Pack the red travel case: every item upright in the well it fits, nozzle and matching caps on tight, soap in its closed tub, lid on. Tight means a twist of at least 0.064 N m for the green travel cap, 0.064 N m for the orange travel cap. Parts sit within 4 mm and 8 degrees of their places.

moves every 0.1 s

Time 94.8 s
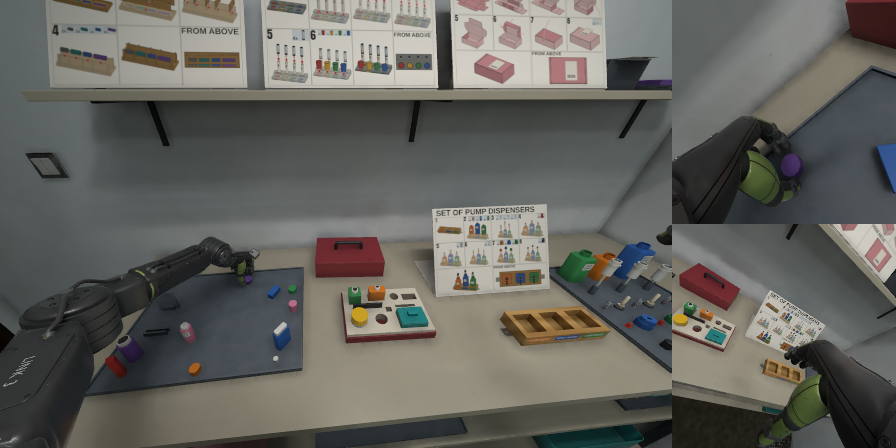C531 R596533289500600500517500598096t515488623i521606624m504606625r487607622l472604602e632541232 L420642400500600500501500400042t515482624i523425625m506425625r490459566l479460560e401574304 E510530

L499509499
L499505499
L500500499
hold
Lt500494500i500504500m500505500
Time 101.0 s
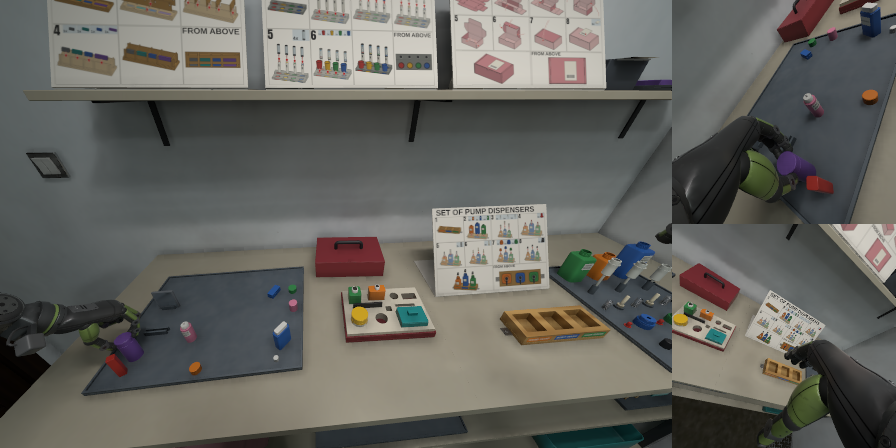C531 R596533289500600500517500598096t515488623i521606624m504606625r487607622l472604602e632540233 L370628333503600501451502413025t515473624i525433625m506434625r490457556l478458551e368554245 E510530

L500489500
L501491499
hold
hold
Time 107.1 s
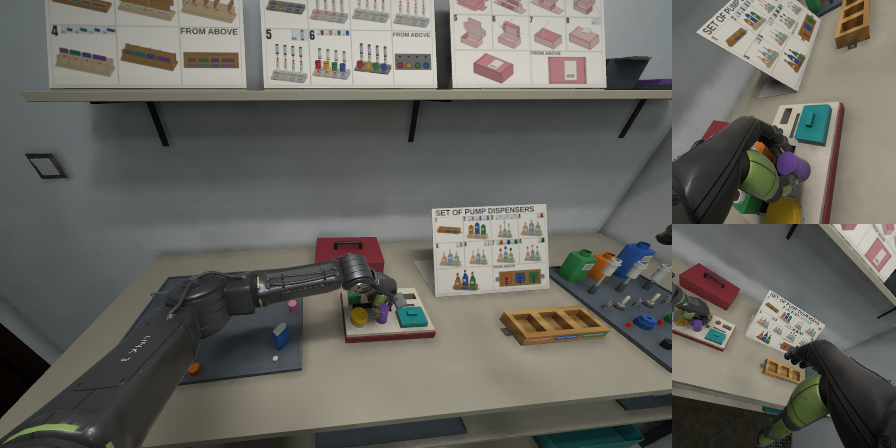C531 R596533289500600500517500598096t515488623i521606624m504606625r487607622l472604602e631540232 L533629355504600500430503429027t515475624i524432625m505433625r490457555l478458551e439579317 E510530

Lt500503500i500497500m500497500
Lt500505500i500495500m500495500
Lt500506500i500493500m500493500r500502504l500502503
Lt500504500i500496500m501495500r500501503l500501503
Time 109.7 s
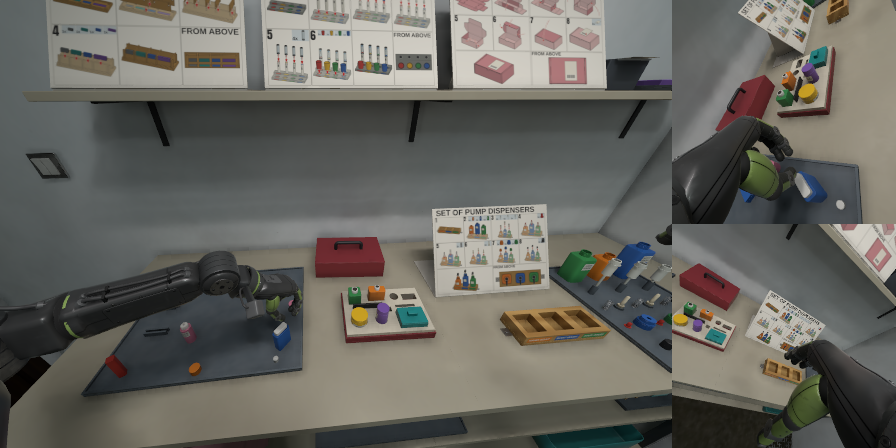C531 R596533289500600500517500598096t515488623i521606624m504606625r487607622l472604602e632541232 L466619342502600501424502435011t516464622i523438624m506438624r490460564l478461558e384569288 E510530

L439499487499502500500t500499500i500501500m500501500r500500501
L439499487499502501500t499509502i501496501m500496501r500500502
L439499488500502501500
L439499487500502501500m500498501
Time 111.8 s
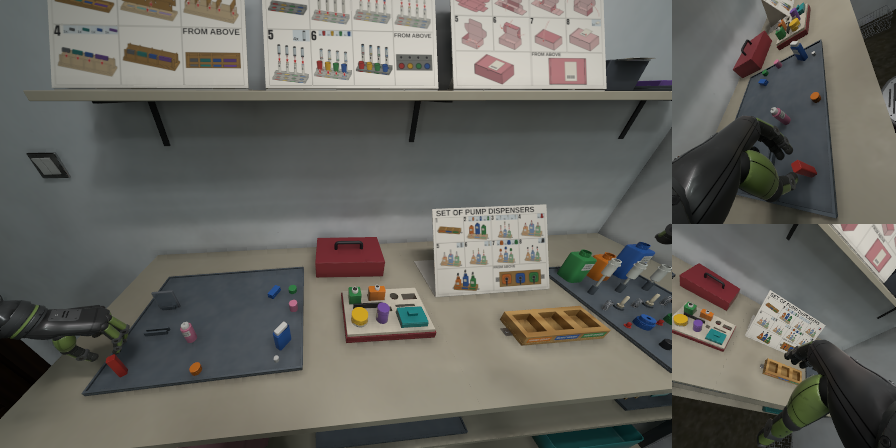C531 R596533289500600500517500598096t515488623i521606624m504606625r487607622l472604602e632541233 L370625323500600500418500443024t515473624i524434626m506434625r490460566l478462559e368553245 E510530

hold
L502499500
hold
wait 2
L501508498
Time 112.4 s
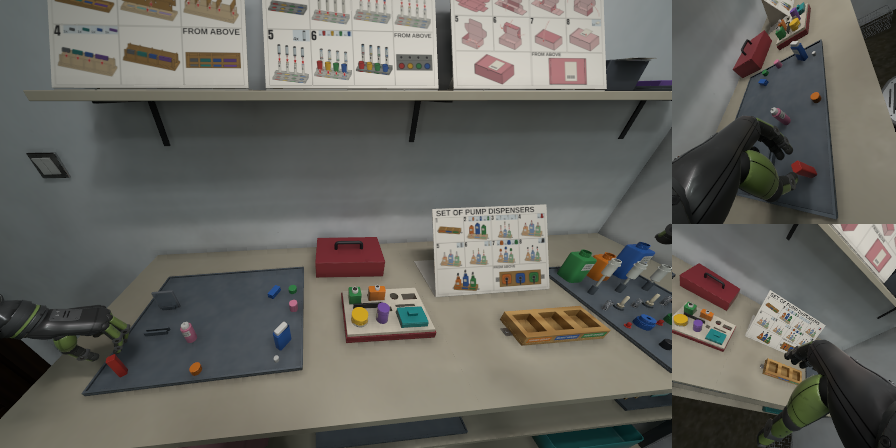C531 R596533289500600500517500598096t515488623i521606624m504606625r487607622l472604602e632540233 L370625323500600500418500443024t515473624i524434626m506434625r490460566l478462559e368553245 E510530

L501516497
L500517498
L500512498
L501506499
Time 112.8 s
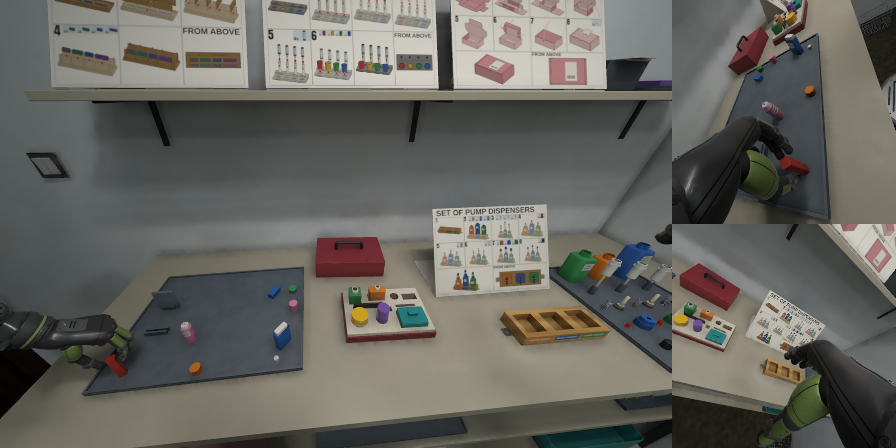C531 R596533289500600500517500598096t515488623i521606624m504606625r487607622l472604602e632540233 L370632322500600500418500443024t515473624i524434626m506434625r490460566l478462559e368554246 E510530

L501501499
hold
Lt500495500i500506500m500505500
hold
Lt500495500i500506500m500505500
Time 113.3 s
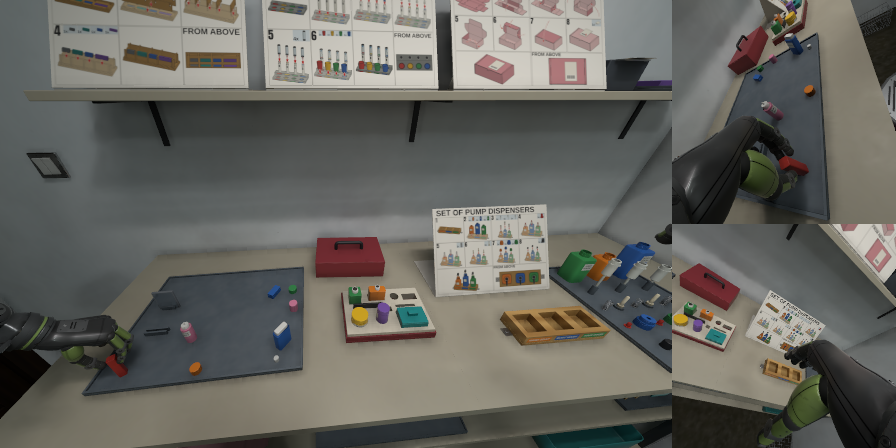C531 R596533289500600500517500598096t515488623i521606624m504606625r487607622l472604602e632541233 L370632322500600500418500443019t515471624i524437626m506436626r490460566l478462559e368554246 E510530

L501499500t500496500i500506500m500505500
Lt500496500i500506500m500505500
Lt500499499i499502499m500501499
Lt501493498i499503498m500502498r500500499l501499500
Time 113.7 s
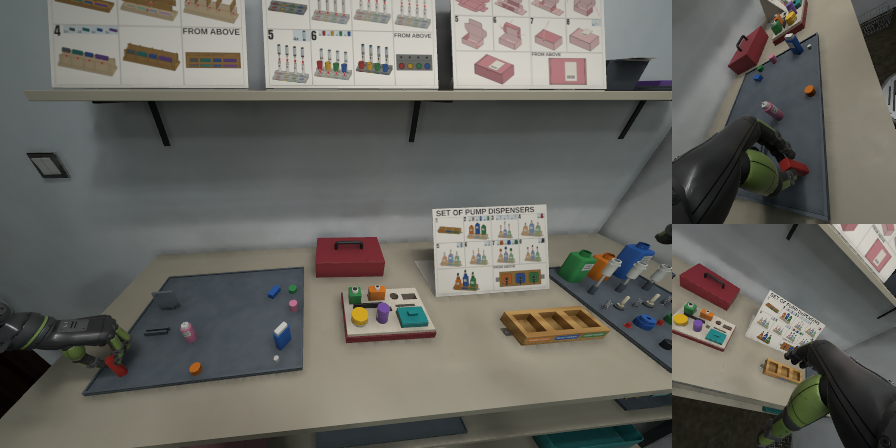C531 R596533289500600500517500598096t515488623i521606624m504606625r487607622l472604602e632541233 L370632322500600500418500443012t515469625i524442626m506441626r490460566l478462559e368554246 E510530

Lt501487496i499504498m500504497r500500497l501499498
Lt502485495i499506497m500506497
Li499507498r500500497l501500497
Lt501487496m499507498r500500497
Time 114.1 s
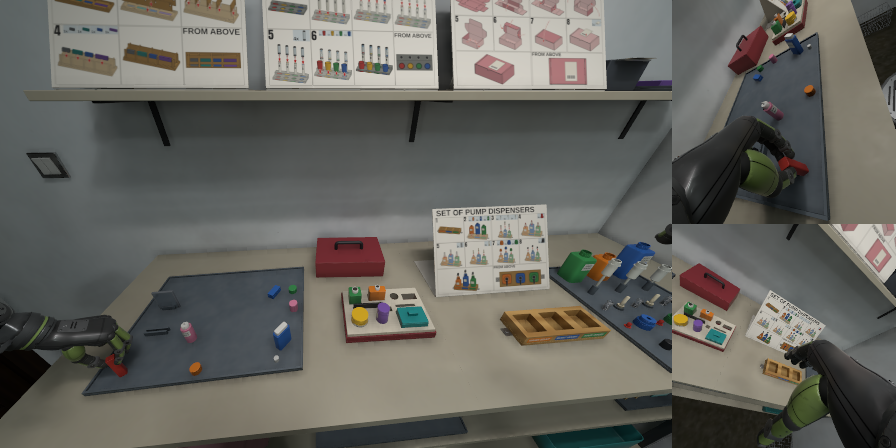C531 R596533289500600500517500598096t515488623i521606624m504606625r487607622l472604602e632540233 L370632322500600500418500443010t515466624i524442625m507440625r490460563l479461557e368554246 E510530

Lr500500497l500500498
Lr500500497l500500498
L501496499
L502482500500501500500m500508496r500499497l500499498
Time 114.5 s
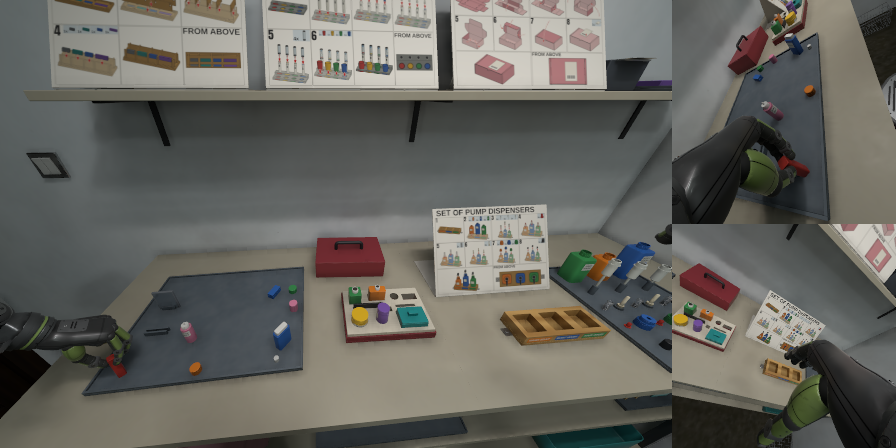C531 R596533289500600500517500598096t515488623i521606624m504606625r487607622l472604602e632540233 L370632322500600500418500443008t516465624i524444625m506440626r490460560l479461554e368554246 E510530

L505466501t500491497l500499498
L514454502500501500500t499493498i499503499m500506497l500499498
L525448505500502500500r499499498
L538453509500504500500t499492498l500499499
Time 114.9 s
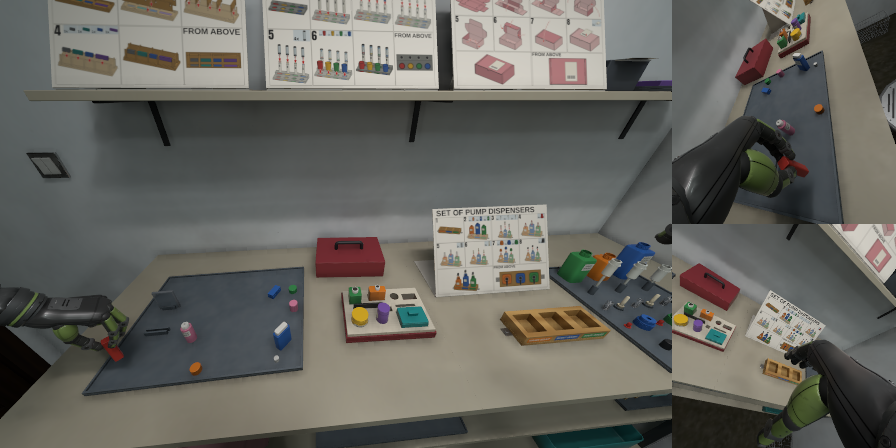C531 R596533289500600500517500598096t515488623i521606624m504606625r487607622l472604602e632541233 L376614324500600500417500445008t516466624i524444625m506441625r490459557l479459552e368551242 E510530

L548464511500506500500t499490497i499504499r500499499
L556476514500507499500t499489497m500506498r500498499
L560486515500507499500
L562493515500507499500t499490497m500507497
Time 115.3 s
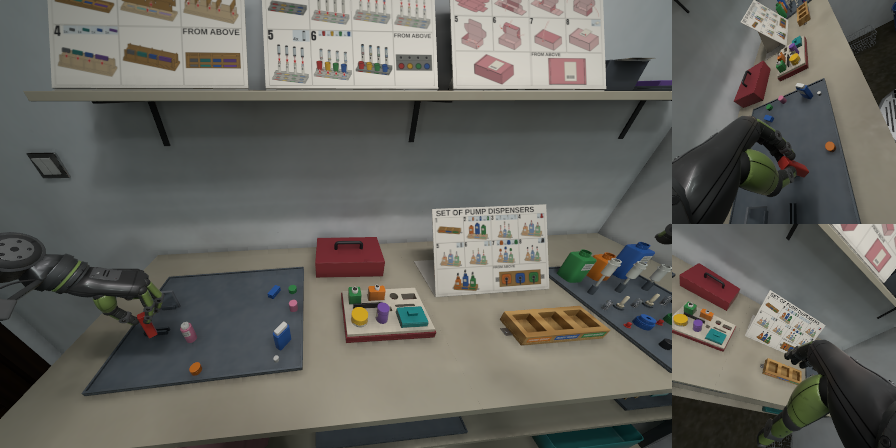C531 R596533289500600500517500598096t515488623i521606624m504606625r487607622l472604602e632541233 L399603329500600500412500453008t516465624i524444625m506440626r490457556l478459551e368552247 E510530

L562497514500507499500
L561499514500507499500
L562499514500507500500
L562499514501507500500
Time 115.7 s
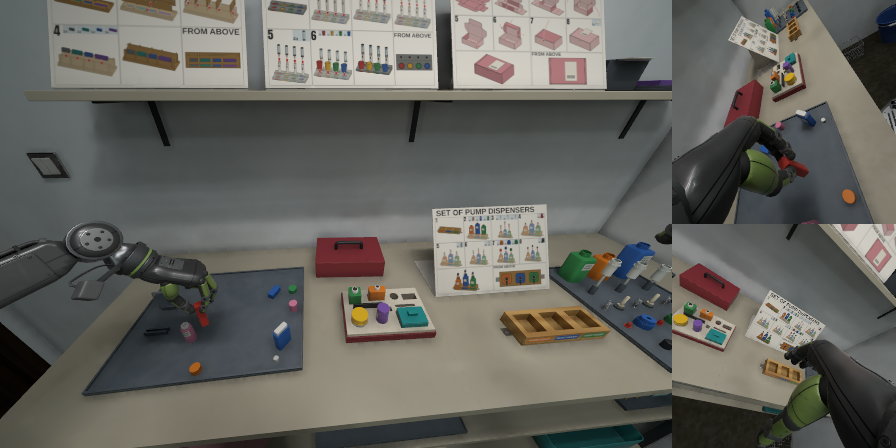C531 R596533289500600500517500598096t515488623i521606624m504606625r487607622l472604602e632540233 L426602336500600499407500463008t516465624i524444625m506440626r490457556l478458551e370558263 E510530

L562499514501507499500e516511544
L562499514500507499500e521507547
L562498514501507499500
L562499514501507499500t499489496i498505498m500508496
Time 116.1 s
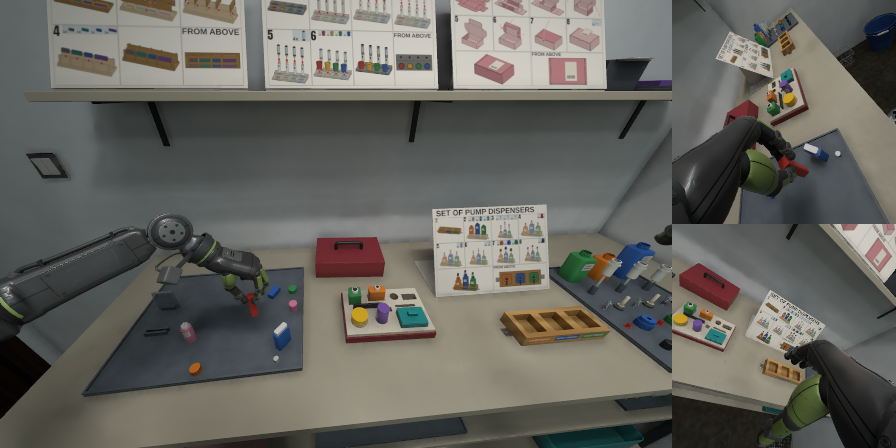C531 R596533289500600500517500598096t515488623i521606624m504606625r487607622l472604602e632541233 L453602342500600500404500473008t516465624i524444625m506440626r490457556l478458551e380563283 E510530

L561499514501507500500t499488496m500509496
L561499513501507500500
L561499513500507499500t499488496
L561499513500507499500e548501538
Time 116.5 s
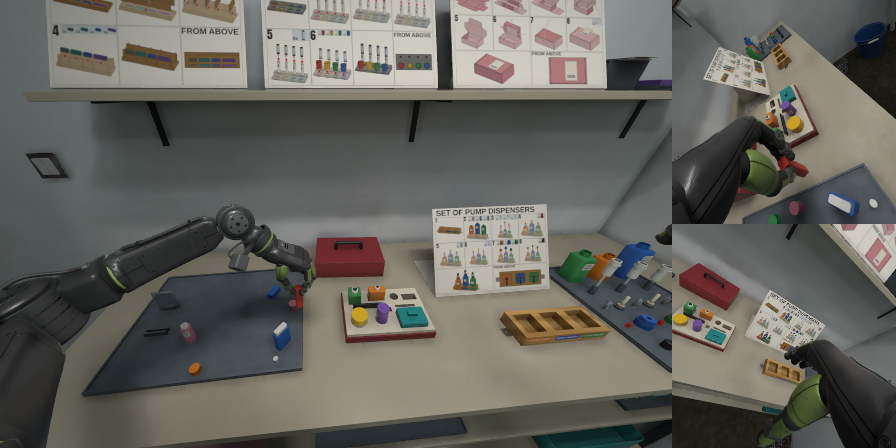C531 R596533289500600500517500598096t515488623i521606624m504606625r487607622l472604602e631541232 L480602348501600500401501484008t515465624i523444625m506441625r490457556l478458551e397566302 E510530

L561499514501506499500e549498533
L561498514501506499500
L560499513501507500500
L560501513501507500500
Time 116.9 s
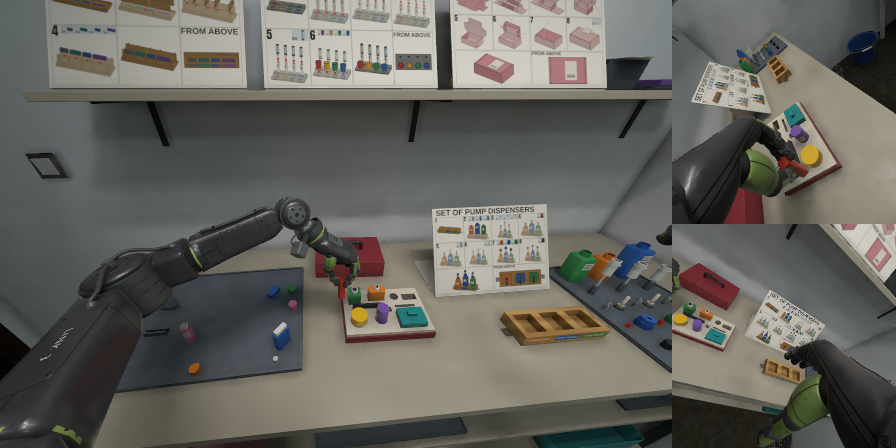C531 R596533289500600500517500598096t515488623i521606624m504606625r487607622l472604602e631541232 L507602355501600499400501494008t515465624i523444625m506441625r490457556l478458551e421566315 E510530

L560504514501507499500
L558508514501507499500
L554515513501506499500
L542529509501505499500e555508497
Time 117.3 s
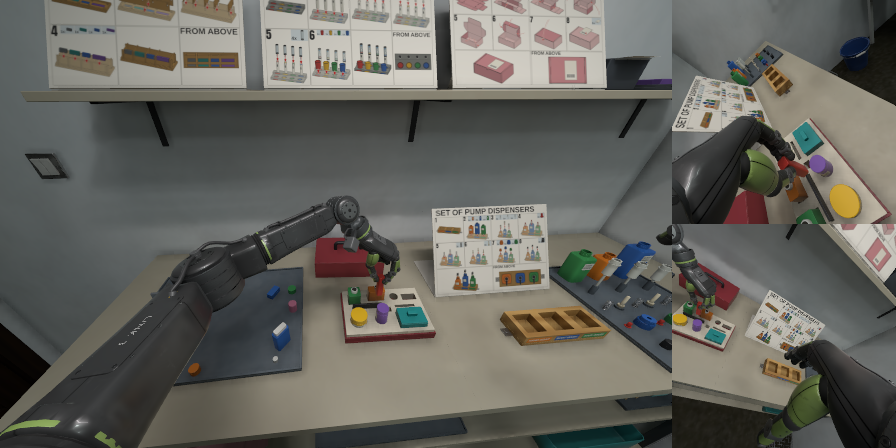C531 R596533289500600500517500598096t515488623i521606624m504606625r487607622l472604602e631541232 L530605360501600499400501504008t515465624i523444625m506441625r490457556l478458551e450567319 E510530

L526540506e538513494
L510539503501501500500
L500530501
L497516500501500499500t498490497i500503499m499507497
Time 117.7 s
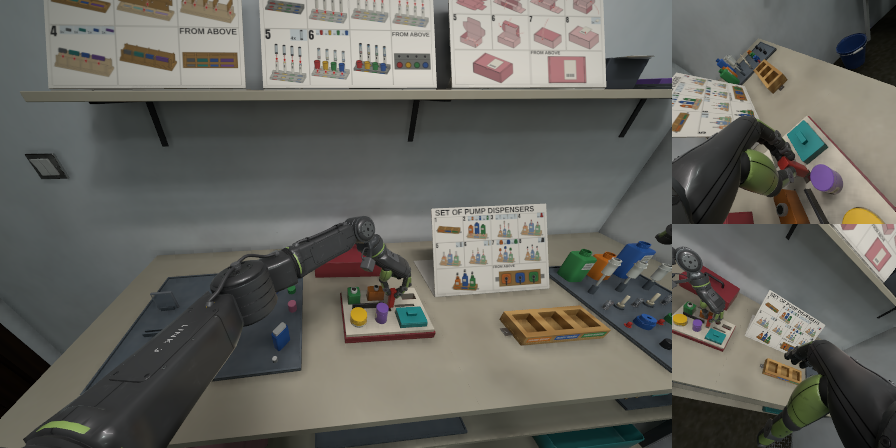C531 R595533289500600500517500598096t515488623i521606624m504606625r487607622l472604602e631540232 L541622362501600500400501508008t515465624i523444625m506441625r490457556l478458551e461572317 E510530

Lt498492497i500502499
hold
hold
hold
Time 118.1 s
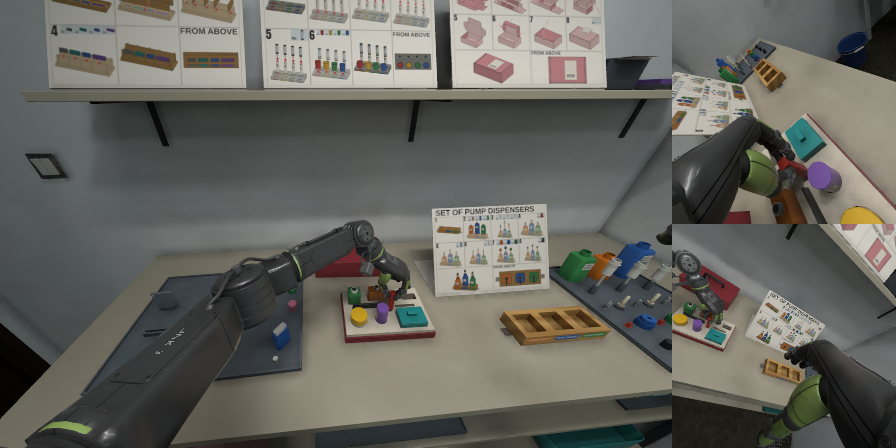C531 R596533289500600500517500598096t515488623i521606624m504606625r487607622l472604602e631540232 L541623363502600500400502508008t514466624i524444625m506441625r490457556l478458551e460573317 E510530

hold
L497499499t499491497
L496499499
Lt499490497
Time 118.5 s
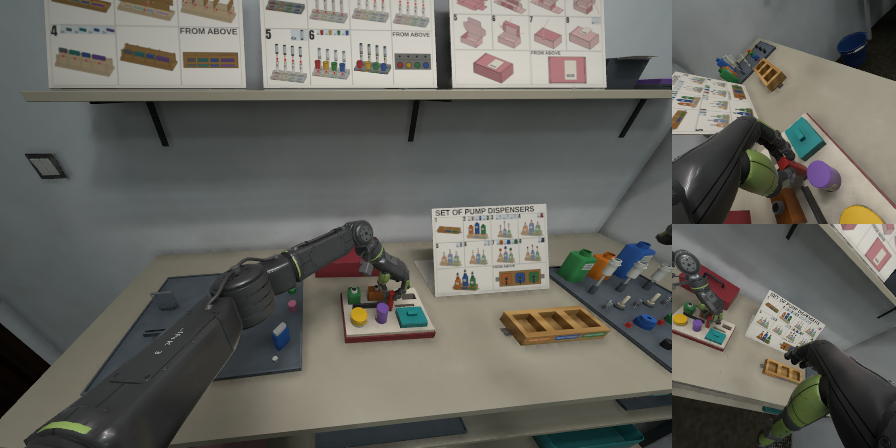C531 R596533289500600500517500598096t515488623i521606624m504606625r487607622l472604602e631540232 L540624363502600500400502508008t515465624i524444625m506441625r490457556l478458551e460573317 E510530

hold
Li499503499
Lm500508496
L499498499501503499500t499489497
L499498499501506499500
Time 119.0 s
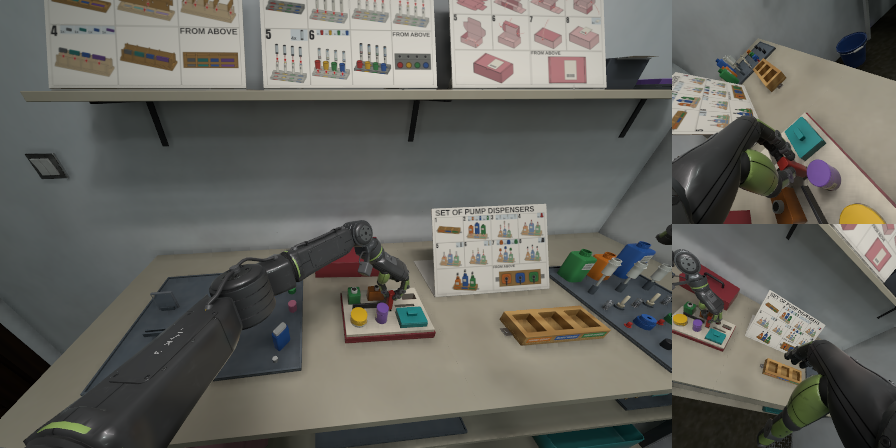C531 R596533289500600500517500598096t515488623i521606624m504606625r487607622l472604602e631540232 L540623363502600501400502510008t514465624i524445625m506441625r490457556l478458551e460573317 E510530

L498498499501508499500
L498497499501508499500t499488496
L499498499500505499500m500509496
hold
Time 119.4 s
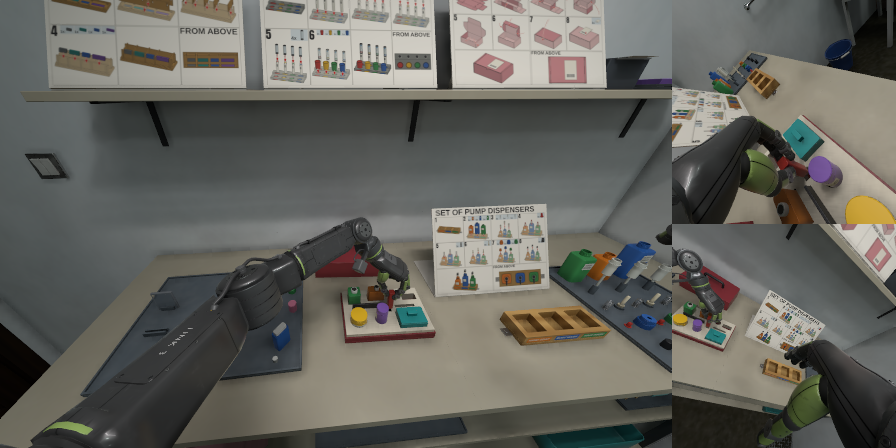C531 R596533289500600500517500598096t515488623i521606624m504606625r487607622l472604602e631540232 L540623363504600501402503520007t515465624i524444625m506440625r490457556l478458551e463573317 E510530

L498499499
hold
hold
L498500499500500501500
L498502499500500502500
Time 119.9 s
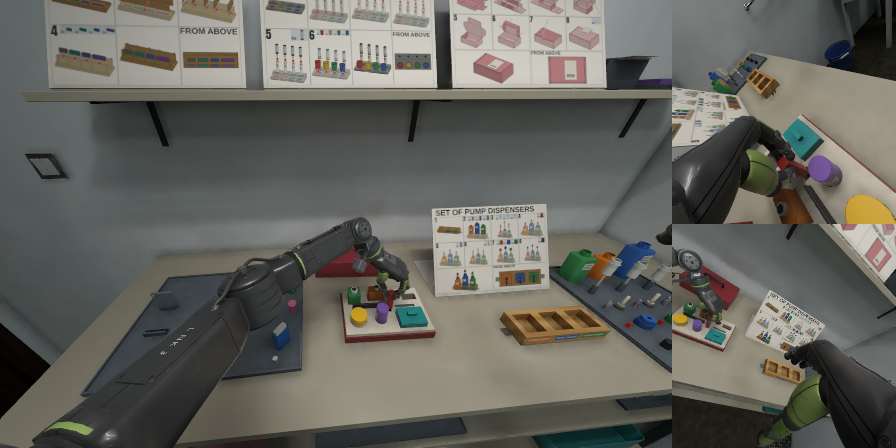C531 R596533289500600500517500598096t515488623i521606624m504606625r487607622l472604602e631540232 L540623363503600501402503520007t515465624i524444625m506440625r490457556l478458551e464573316 E510530

L498502498
L498502498
L498503499
L499503499
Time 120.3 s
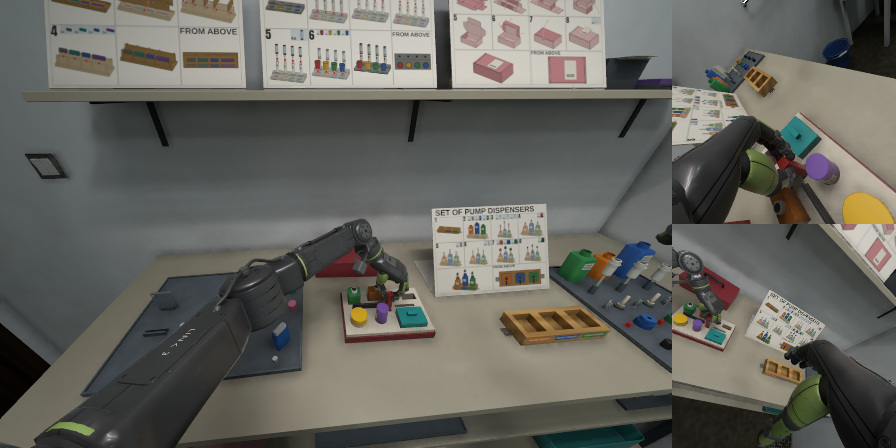C531 R596533289500600500517500598096t515488623i521606624m504606625r487607622l472604602e631540232 L540625363502600501402502520007t515465624i524444625m506440625r490457556l478458551e464573316 E510530

L499504498
L498505498
L498503499
hold
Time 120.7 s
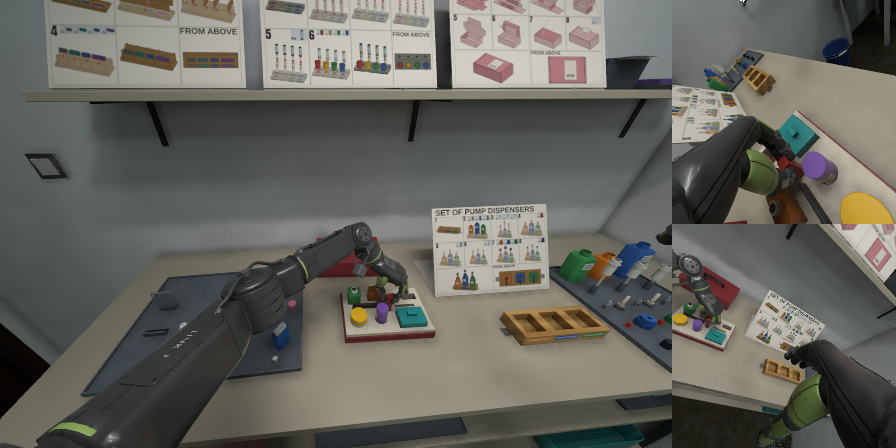C531 R596533289500600500517500598096t515488623i521606624m504606625r487607622l472604602e631540232 L540627363502600501402502520007t515465624i524444625m506440625r490457556l478458551e465575316 E510530

hold
hold
L498505499
L498512499
L499512498
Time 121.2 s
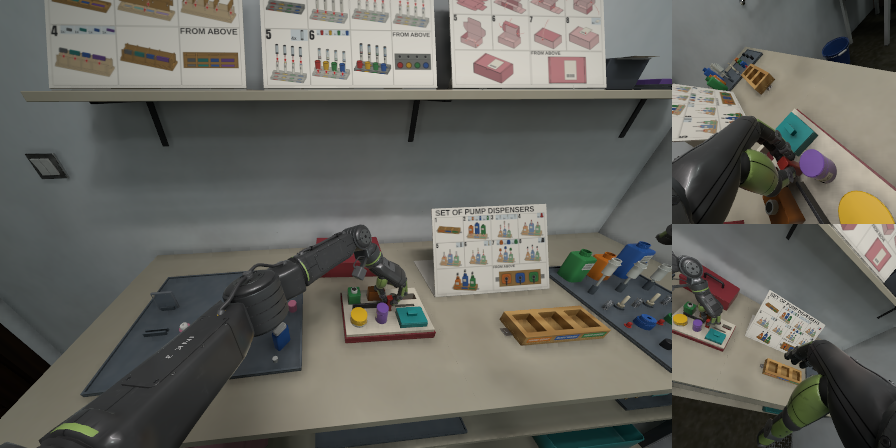C531 R596533289500600500517500598096t515488623i521606624m504606625r487607622l472604602e631540232 L540629363502600501402502520007t515465624i524444625m506440625r490457556l478458551e466576315 E510530

L499507498t499491497i499502499m500507497
Lt500497499i500501500m500502499
Lt500501500i500499500m500499500
Lt500503500i500497500m500497500
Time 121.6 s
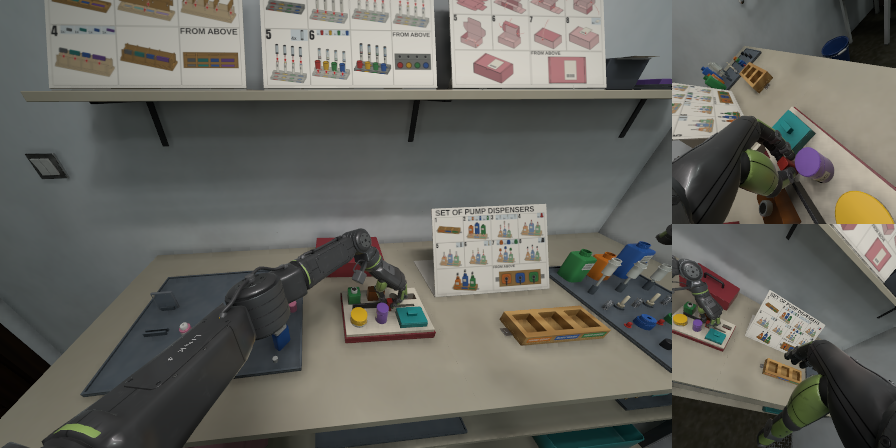C531 R596533289500600500517500598096t515488623i521606624m504606625r487607622l472604602e631540232 L540632363502600501402502520009t515466624i524444625m506439625r490457556l478458551e466577315 E510530

Lt500505500i500495500m500495500
Lt500506500i500491500m500495500r500502504l500501502
L499499499t500503500i500494500m500497500l501502505
Lr500502507l500501504
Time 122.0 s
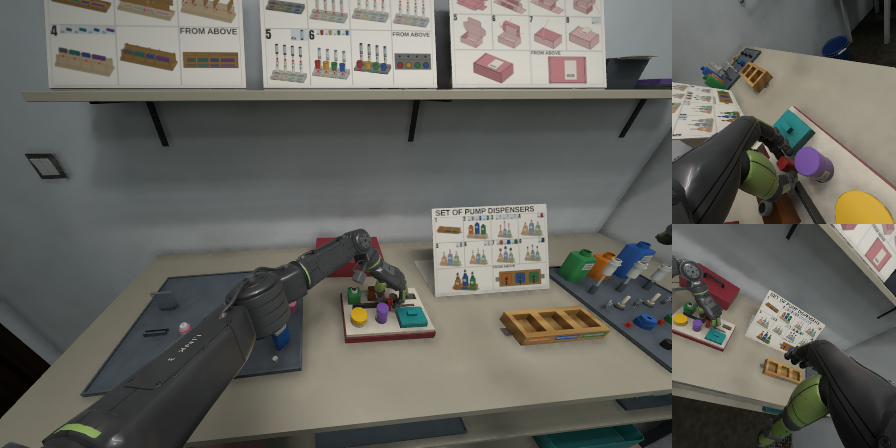C531 R596533289500600500517500598096t515488623i521606624m504606625r487607622l472604602e631540232 L540632363502600501402502520022t514472624i524436625m506434625r490459559l478460554e466577315 E510530

Lm500501500r500500504
Lr500500502l500500502
Lr500500502
Lr500501503
Lr500500502l500500502
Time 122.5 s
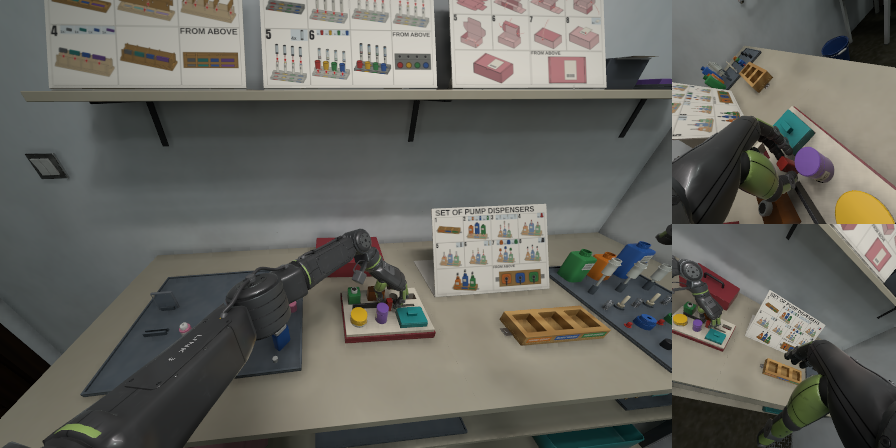C531 R596533289500600500517500598096t515488623i521606624m504606625r487607622l472604602e631540232 L540632363502600501402502520021t514472624i524435625m506435625r490459564l478460557e466577315 E510530

L499497498r500500502e501495501
L499491498
L498483499l501500501
L497479499
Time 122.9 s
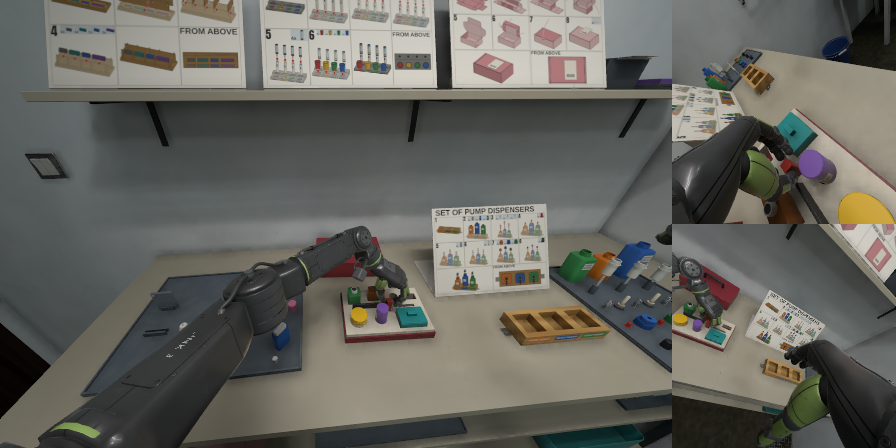C531 R596533289500600500517500598096t515488623i521606624m504606625r487607622l472604602e631540232 L540629363502600501402502520021t514472624i524435625m506435625r490460566l478460559e465574316 E510530

L494476499500499500500l501501501
L481472500500494500500
L466471500500490500500t501500500i500499500
L450477501500486499500t501496499i500501500m500502499r500500499l500500499
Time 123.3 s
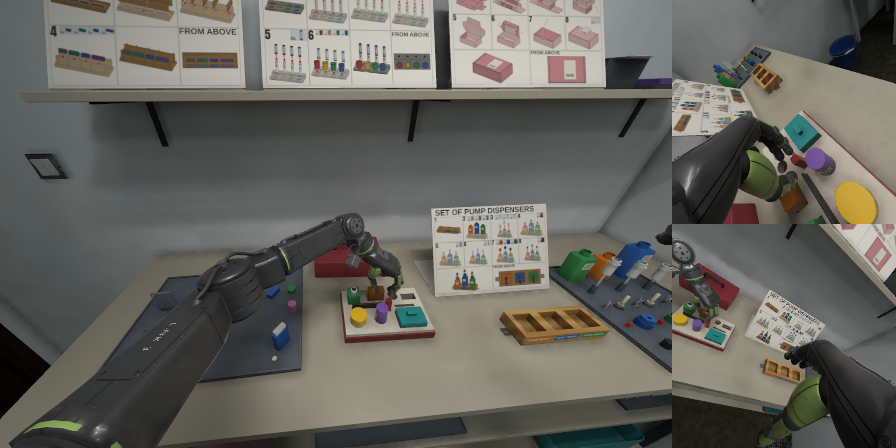C531 R595533289500600500517500598096t515488623i521606624m504606625r487607622l472604602e630540232 L532618363501600502401501512021t515472624i524435625m506435625r490460566l479461560e451571319 E510530

L440485501500482499500t500499500m500501500r500500499l500499500e430494498
L437493501499481500500t500497500m500502500l500500499
L438496500499481500500t501492498i499503499m500504498r500500497l500500498
L438499500499481500500t500502500i500499500m501500500r500500501l500500501
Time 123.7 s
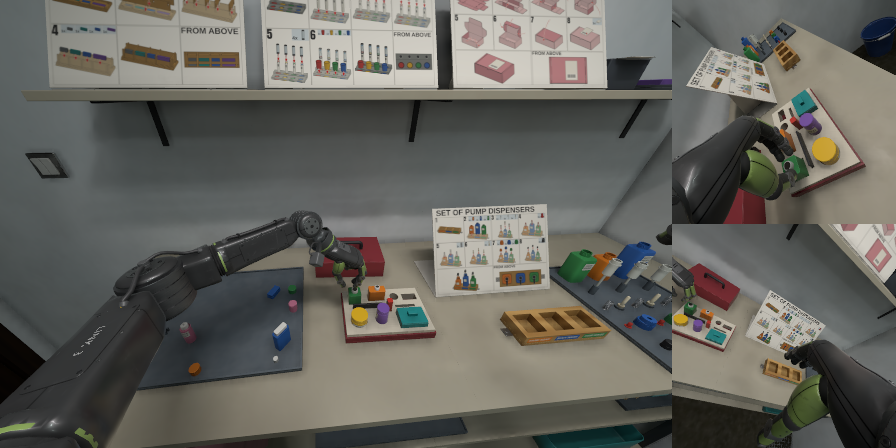C531 R596533289500600500517500598096t515488623i521606624m504606625r487607622l472604602e631540232 L506614364501600502401502484015t515467623i523437625m506438624r490460565l479461558e422569315 E510530

L437499501500481500500t500499500i500501500m500501500r500500501l500500501e447495478
L437499502500481500500t499505502i501497501m500497502e452492476
L437498502499481500500t500498500i500500501m500501500
L436499501499481500500t500502501m500499501
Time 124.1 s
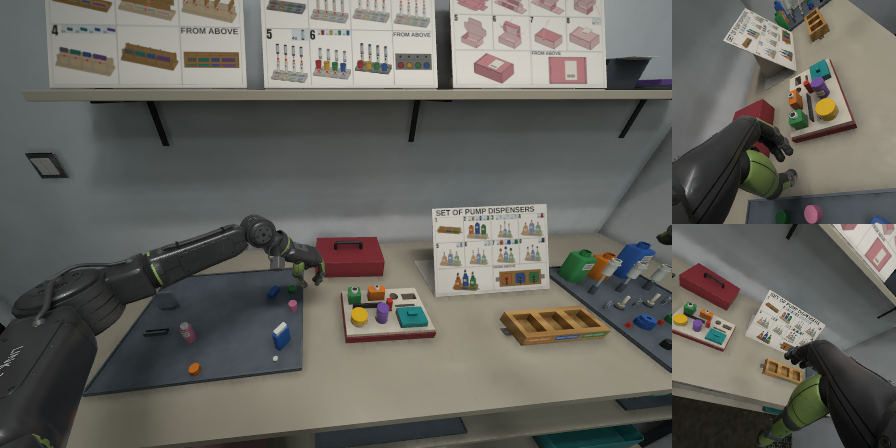C531 R596533289500600500517500598096t515488623i521606624m504606625r487607622l472604602e631541232 L482614365501600502409502459017t515469624i524436625m506437625r490460566l479461559e400567305 E510530

L437499501500482500500m500499500
L437499501499481501500
L438499501499481501500
L437499502500481500500
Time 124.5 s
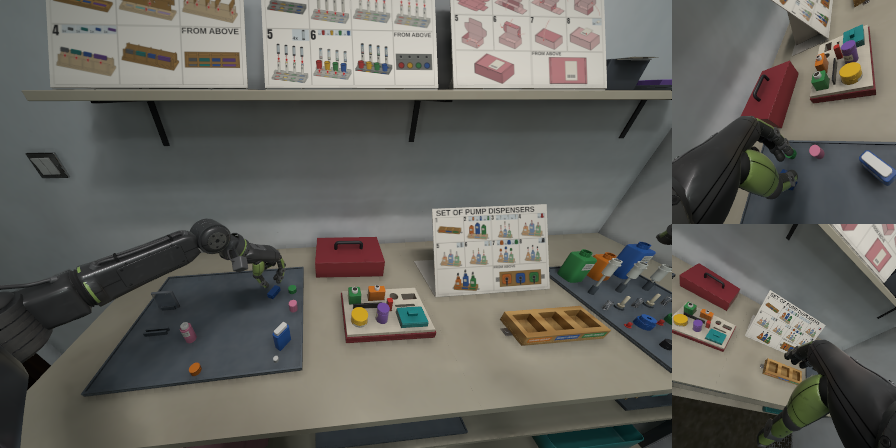C531 R596533289500600500517500598096t515488623i521606624m504606625r487607622l472604602e632540232 L451614367500600501427501432019t515470625i523437626m506436625r490460566l479461559e386565291 E510530

L438499502500481500500e478492471
L437499501500481500500e482492474
L438499501500481500500e485494476
L437499501499481500500e488495479
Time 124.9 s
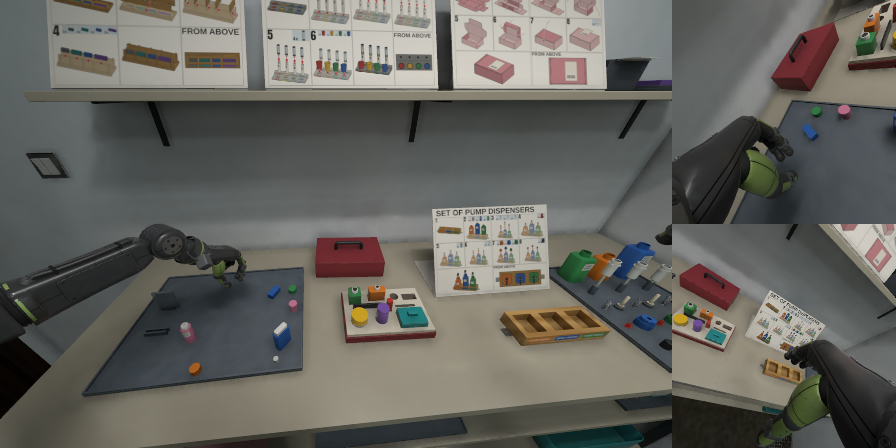C531 R596533289500600500517500598096t515488623i521606624m504606625r487607622l472604602e632541232 L424614368501600501450502413019t515470625i523437626m506436625r490460566l479461559e377562279 E510530

L438499501499481501500e490494481
L438499501500481501500
L439499502500481500500
L438500501500481500500
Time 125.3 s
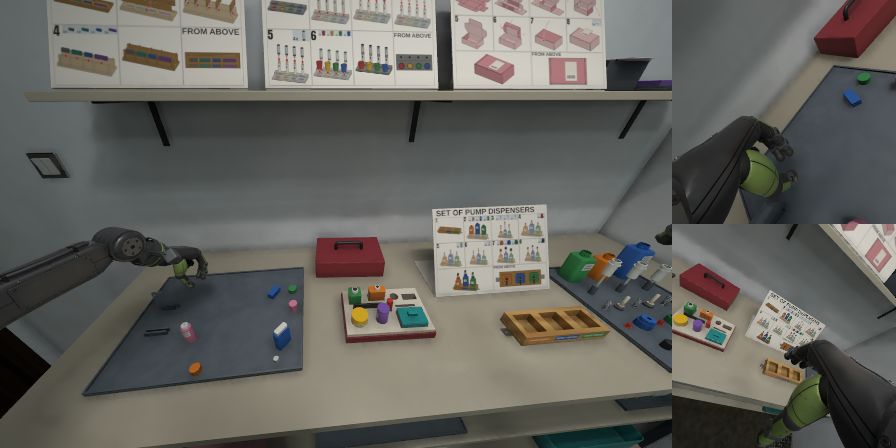C531 R596533289500600500517500598096t515488623i521606624m504606625r487607622l472604602e632541233 L397614369500600500477500403019t515470625i523437626m506436625r490460566l479461559e374561272 E510530

L438501501500481500500
L441506501500482501500
L446511501500483501500
L460517501500488501500
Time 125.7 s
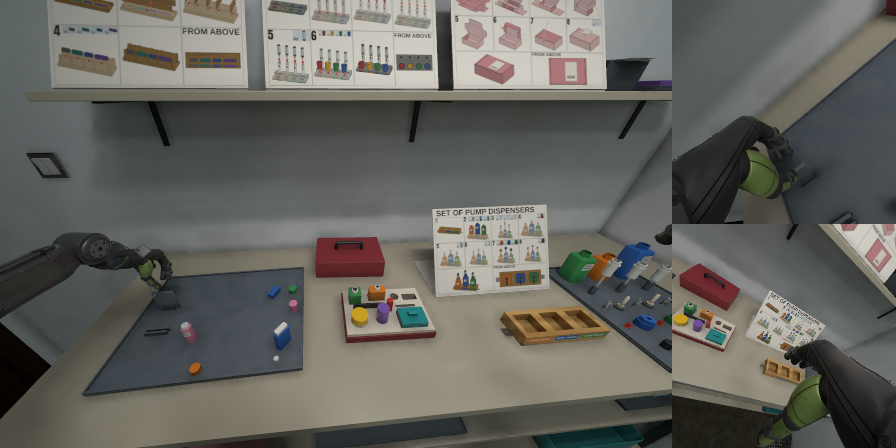C531 R596533289500600500517500598096t515488623i521606624m504606625r487607622l472604602e632541233 L371617370500600500504500400019t515470625i523437626m506436625r490460566l479461559e373561271 E510530

L476520500500493501500
L491513499
L498503499501499500500
hold
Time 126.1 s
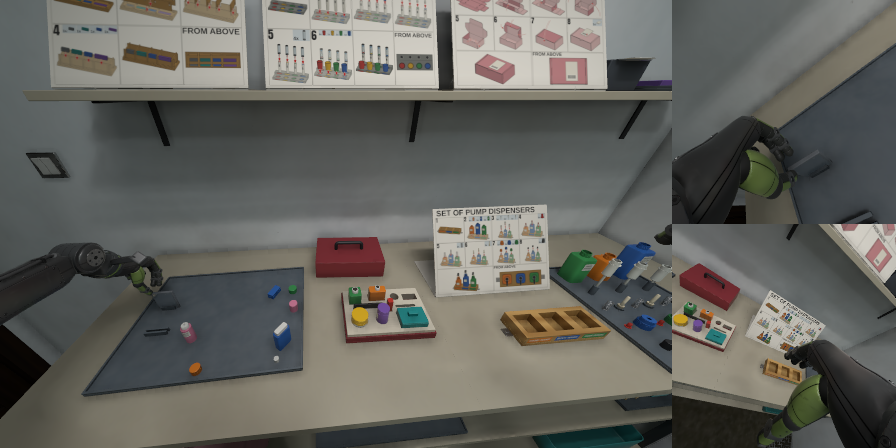C531 R596533289500600500517500598096t515488623i521606624m504606625r487607622l472604602e632541232 L364623370500600500511500401019t515470625i523437626m506436625r490460566l479461559e374563272 E510530

hold
hold
hold
L502499499
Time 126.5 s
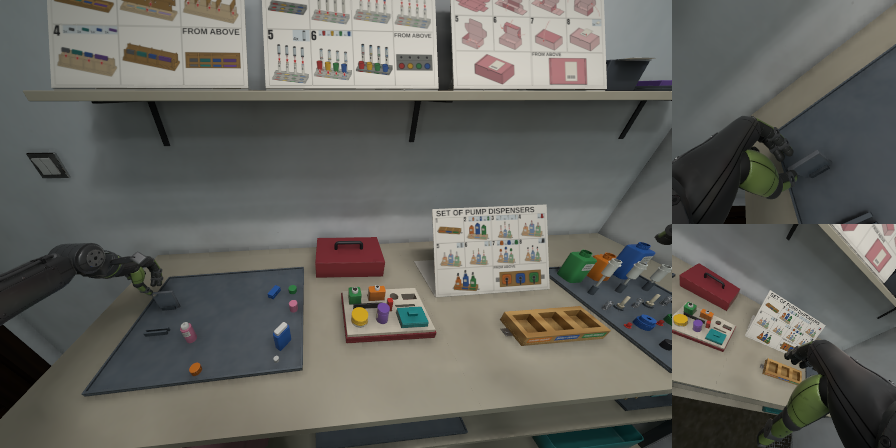C531 R596533289500600500517500598096t515488623i521606624m504606625r487607622l472604602e632541233 L364623370500600501511500401019t515470625i523437626m506436625r490460566l479461559e374562272 E510530

L503498499
hold
hold
hold
L500508499
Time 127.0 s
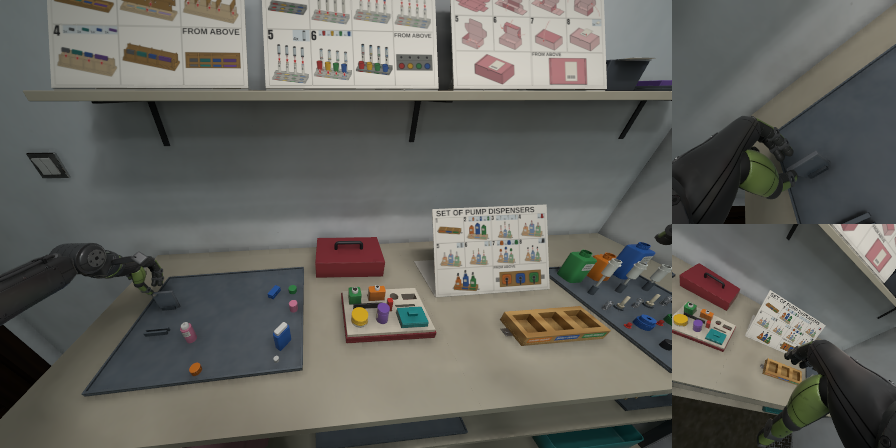C531 R596533289500600500517500598096t515488623i521606624m504606625r487607622l472604602e632541233 L365623370500600501511500401019t515470625i523437626m506436625r490460566l479461559e374562272 E510530

L500516500
L501517500499500501500
L501512500
L500505499500500500500
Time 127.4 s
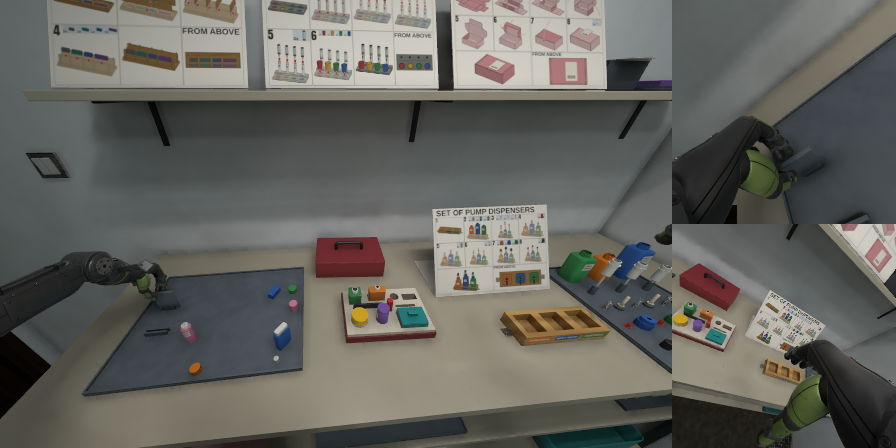C531 R596533289500600500517500598096t515488623i521606624m504606625r487607622l472604602e632541232 L365630371500600499511500401019t515470625i523437626m506436625r490460566l479461559e375564273 E510530

hold
hold
Lt500494500i500506500m500505500
L501499499
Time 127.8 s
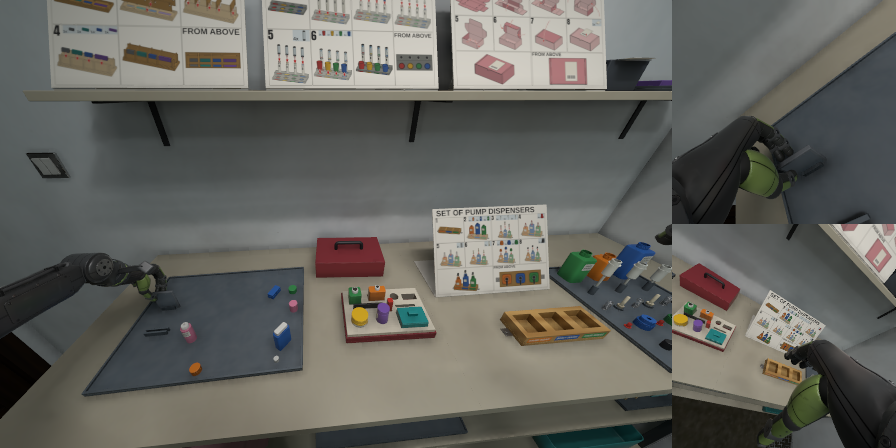C531 R596533289500600500517500598096t515488623i521606624m504606625r487607622l472604602e632541233 L364631371500600500511500401018t515470625i523437626m506436625r490460566l479461559e375565273 E510530

Lt500494500i500506500m500505500
Lt500495500i500506500m500505500
Lt500495500i500506500m500505500
Lt500499500i500502500m500505500
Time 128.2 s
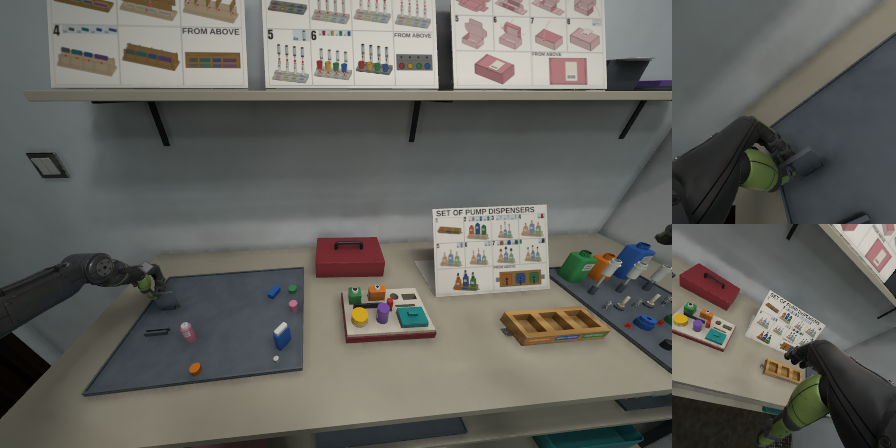C531 R596533289500600500517500598096t515488623i521606624m504606625r487607622l472604602e632541233 L365631371500600500511500401004t515463625i524444627m506444626r490460566l479461559e375565273 E510530

Lt500496498i500504498m500501499
Lt501489496i499506497m500503498r500500499l500500499
Lt501484494i498508497m500505497r500500497l501500497
Lt502483494i498509497m499506497
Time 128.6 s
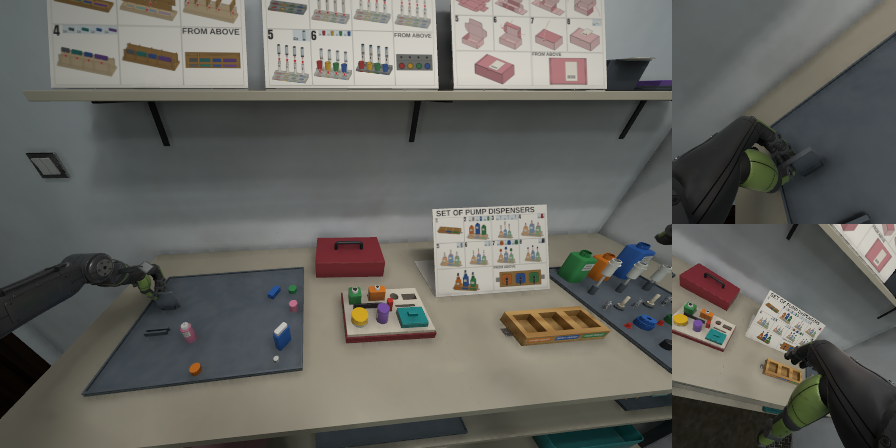C531 R596533289500600500517500598096t515488623i521606624m504606625r487607622l472604602e632541232 L365631371500600500511500401003t515463624i524445626m507445625r490460564l479461558e375565273 E510530

L501498499m499506497r500500497l501499497
Lr500500497
Lr500500497l500500498
Lr500500497l500500498
